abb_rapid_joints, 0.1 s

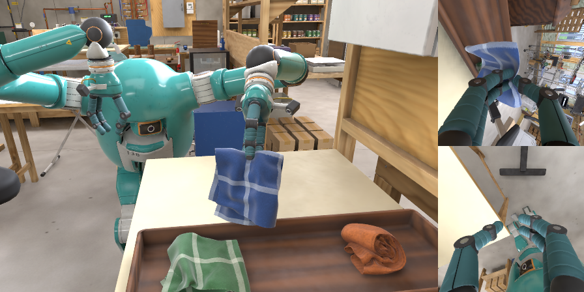R joints 137 56 -60 111 116 -105 -148, 406 -60 945, 0 1 -100, -50 -86 0, 25, tips 0 -22 145, 12 20 147, -12 21 147. L joints 128 83 -74 94 -96 50 26, 723 227 983, 75 -31 -59, 54 -22 81, 0, tips 0 9 145, 12 -3 146, -12 -4 146. Torso joints 270. Base. Camera 1220 83 1219, -91 16 -39, 18 98 -1
T_ROB_R: MoveAbsJ [136.9,56.0,-60.3,111.5,116.4,-105.4,-147.5], vmax, fine, tool0;
T_ROB_R: g_MoveTo 25.3;
T_ROB_R: Set_thumb [0.0,-21.8,145.3];
T_ROB_R: Set_index [11.5,20.4,146.5];
T_ROB_R: Set_middle [-11.5,20.8,146.6];
T_ROB_L: MoveAbsJ [127.8,82.7,-73.6,93.8,-96.0,50.5,25.5], vmax, fine, tool0;
T_ROB_L: g_MoveTo 0.0;
T_ROB_L: Set_thumb [0.0,9.1,145.0];
T_ROB_L: Set_index [11.5,-3.3,145.8];
T_ROB_L: Set_middle [-11.5,-3.7,145.9];
Set_torso [269.5];
Set_base [0.0,0.0,0.0];

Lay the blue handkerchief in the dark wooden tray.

T_ROB_R: MoveAbsJ [136.9,56.0,-60.3,111.5,116.4,-105.4,-147.6], vmax, fine, tool0;
T_ROB_R: g_MoveTo 25.5;
T_ROB_R: Set_thumb [0.0,-22.5,145.5];
T_ROB_R: Set_index [11.5,20.9,146.3];
T_ROB_R: Set_middle [-11.5,21.1,146.9];
T_ROB_L: MoveAbsJ [128.5,76.1,-75.5,82.9,-102.2,51.2,30.2], vmax, fine, tool0;
T_ROB_L: g_MoveTo 0.5;
T_ROB_L: Set_thumb [0.0,-2.2,139.6];
T_ROB_L: Set_index [11.5,5.0,142.0];
T_ROB_L: Set_middle [-11.5,4.1,141.8];
Set_base [-0.2,0.1,0.0];
